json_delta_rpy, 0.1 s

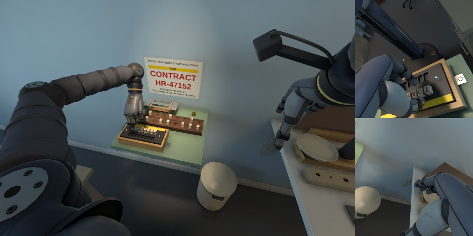R 423 -38 1128, 0 0 -100, 100 0 0, 96, tips 15 -12 123, 21 106 124, 4 106 125, -13 107 122, -28 104 102. L 410 449 890, 0 0 -100, 88 47 0, 12, tips 15 -28 124, 15 -66 125, 7 -43 70, -10 -41 62, -22 -41 56. Camera 120 43 1353, 62 38 -69, 52 -85 0

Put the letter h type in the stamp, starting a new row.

{"left": {"position": {"x": 10.4, "y": -12.2, "z": 0.1}, "rotation": {"roll": 0.0, "pitch": -0.1, "yaw": 9.3}, "grip": 0.11}}
